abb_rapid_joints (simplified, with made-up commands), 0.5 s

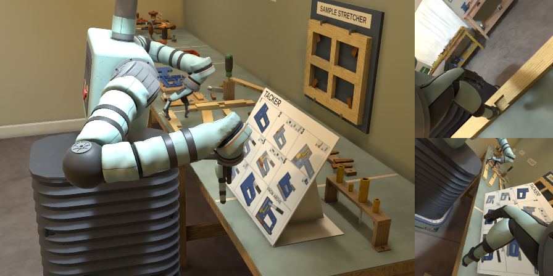R joints -41 61 51 126 144 -101 -34, 221 -421 141, 0 0 -100, 34 94 0, 81, tips 13 -10 103, 18 89 104, 3 90 105. L joints 35 78 -40 126 151 -131 -77, 270 316 66, 0 -2 -100, 100 1 0, 54, tips 13 -6 104, 18 -73 105, 4 -72 105. Torso joints 212. Base. Camera -97 -1421 693, 25 89 -37, 96 -27 0
T_ROB_R: MoveAbsJ [-40.6,60.7,50.5,126.3,144.3,-101.4,-34.5], v10, fine, tool0;
T_ROB_R: g_MoveTo 80.6;
T_ROB_R: Set_thumb [12.6,-10.4,103.3];
T_ROB_R: Set_index [17.8,89.0,104.3];
T_ROB_R: Set_middle [3.4,89.6,105.3];
T_ROB_L: MoveAbsJ [34.8,77.8,-40.3,125.9,150.7,-131.4,-76.8], v10, fine, tool0;
T_ROB_L: g_MoveTo 54.2;
T_ROB_L: Set_thumb [12.9,-5.9,104.4];
T_ROB_L: Set_index [17.7,-73.1,104.9];
T_ROB_L: Set_middle [3.8,-72.3,105.2];
Set_torso [212.2];
Set_base [0.0,0.0,0.0];

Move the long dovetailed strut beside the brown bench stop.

T_ROB_R: MoveAbsJ [-40.7,60.7,50.7,126.3,144.4,-101.4,-34.4], v10, fine, tool0;
T_ROB_R: Set_thumb [12.6,-10.3,103.3];
T_ROB_L: MoveAbsJ [33.2,77.5,-37.2,122.3,151.0,-128.1,-73.8], v30, fine, tool0;
T_ROB_L: g_MoveTo 54.5;
T_ROB_L: Set_thumb [12.7,-5.8,103.7];
T_ROB_L: Set_index [17.7,-73.6,105.0];
